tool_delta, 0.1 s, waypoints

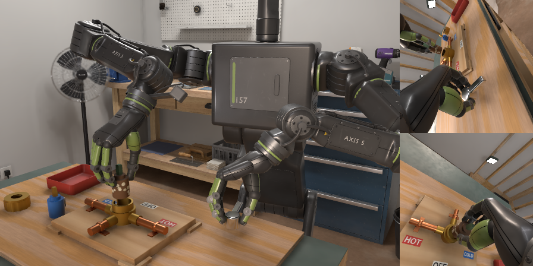R -162 280 700, 0 100 0, -71 0 -71, 27, tips 15 24 124, 21 67 126, 3 67 126, -13 59 122, -28 61 109. L 65 353 670, -10 94 -32, 95 0 -31, 25, tips 16 -28 124, 21 -69 125, 4 -67 126, -12 -63 122, -28 -65 109. Base. Camera 405, 0 26 97, 100 1 0

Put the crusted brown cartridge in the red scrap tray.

R445491501500500498486t501520494i500487496m501491497r500500500l500500500 L500500500501500500484t502483495i498513496m501503499r500500500l500500500 B500500500
